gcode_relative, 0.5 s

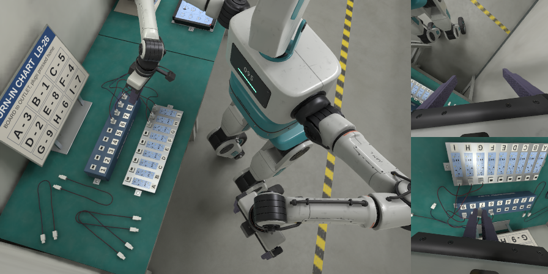R 453 -233 153, 35 -11 -93, 79 57 23, 12. L 363 376 260, 0 0 -100, 0 100 0, 128. Base. Camera 561 436 1183, -23 -36 -91, -87 50 2

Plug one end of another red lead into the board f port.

T1 G91 G1 X6.3 Y80.2 Z-59.0 A-27.8 B-5.6 C6.4 S0.0
